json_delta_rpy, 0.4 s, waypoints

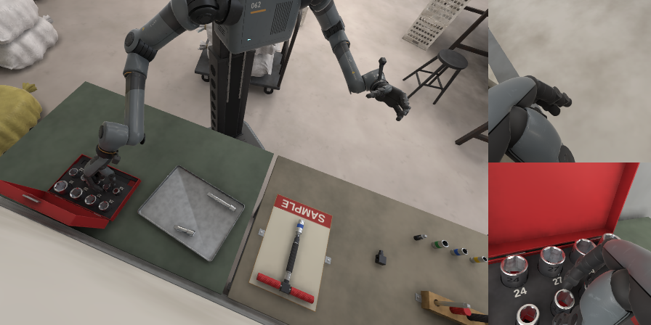R 279 -731 37, 34 -3 -94, -15 -99 -3, 14, tips 16 25 124, 25 67 125, 6 45 64, -13 42 57. L 559 232 342, 27 -95 17, -93 -31 -20, 96, tips 17 13 122, 29 -106 124, 6 -107 125, -18 -107 121. Base. Camera 767 -516 854, -37 32 -87, 49 87 11

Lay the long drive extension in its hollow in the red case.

{"right": {"position": {"x": -0.5, "y": 0.1, "z": 9.4}, "grip": 0.19, "thumb": {"thumb_x": 1.0, "thumb_y": -2.4, "thumb_z": 0.0}, "index": {"index_x": -0.1, "index_y": 3.2, "index_z": 0.0}, "middle": {"middle_x": 0.0, "middle_y": -1.1, "middle_z": 9.9}, "ring": {"ring_x": 0.2, "ring_y": -2.1, "ring_z": 9.0}}, "left": {"position": {"x": -0.1, "y": 0.1, "z": 0.0}}}
